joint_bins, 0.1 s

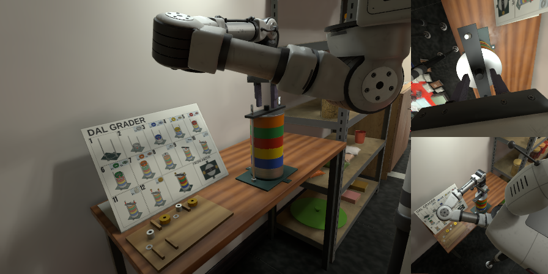R joints -41 105 70 134 -114 -90 2, 515 -173 264, 0 -6 -100, 99 -14 0, 46. Torso joints 626. Base. Camera 175 540 407, 63 -72 -30, -77 -63 -9

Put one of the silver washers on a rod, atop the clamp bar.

127 128 124 122 125 123 133 107 128 128 128 128
